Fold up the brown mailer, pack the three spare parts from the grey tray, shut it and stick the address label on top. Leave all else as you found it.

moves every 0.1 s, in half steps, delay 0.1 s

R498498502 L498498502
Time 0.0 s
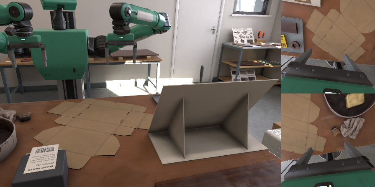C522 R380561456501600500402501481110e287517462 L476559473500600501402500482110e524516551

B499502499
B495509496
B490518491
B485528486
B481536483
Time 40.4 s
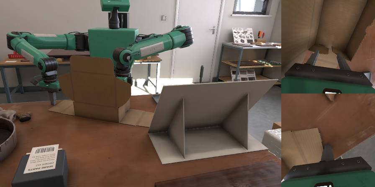C522 R383621492500600500404500527000e313546550 L478603463500600498517502599063e552531518

hold
hold
R506504494
R510502490
R514502488e512496488
R514500492e510496490
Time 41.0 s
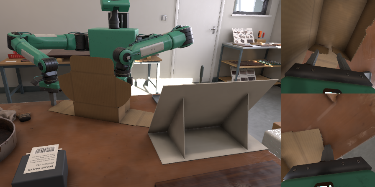C522 R384621491500600500404500527000e314546549 L478603463500600498517502599063e552531518

R512494496498500498500e502496498
R508486498494500494500e490496510
R510476498482500486500
R514468496470502476500
R520464494460506466500
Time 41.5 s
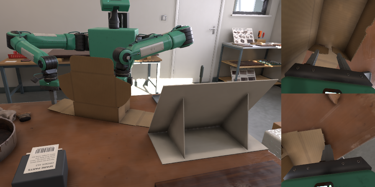C522 R385618490506599492404508527000e313545551 L478603463500600498517502599063e552531518

R526462492456506460500
R538464490464504456500 L502526502
R550468486478502456500
R560488481492498466500
R558510482502494476500
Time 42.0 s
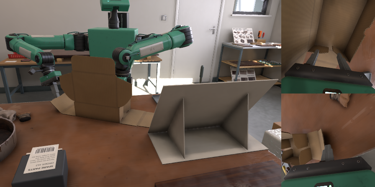C522 R393609488538585464415548523000e301550566 L478603463500600498517502599063e552531518

R546528486508494486500e520514470 Le496512496
R532532490510494492500
R528520494510494498500
R530502494510494500510
R536480490506494498507
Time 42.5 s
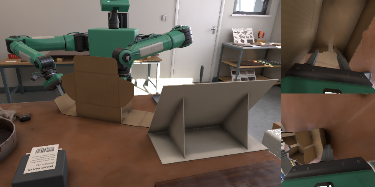C522 R400611485547583471419554523000e304553561 L478604463500600498517502599064e552531518

R544460488502494494531
R546448486498492486500
R552452484496488480540
R558470482494490482540
R564488479496494486517e528508468
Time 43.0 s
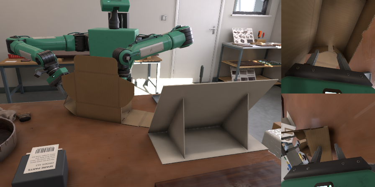C522 R412601481558578476424563516054e309553555 L478604463500600498517502598063e552531518

R564500481498498492500
R558502484498500494496
R546504488
R532504490498500498500
R518504494
